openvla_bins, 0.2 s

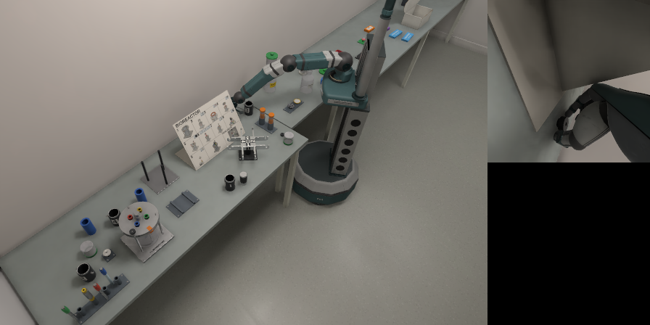R -192 -283 2199, -50 19 84, -63 59 -51, 18, tips 15 24 124, 15 70 125, 6 44 74. Base. Camera 1502, 0 -65 -76

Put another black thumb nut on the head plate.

128 128 128 128 128 128 38 128 132 128 128 125 128 128 128 128 128 128 128
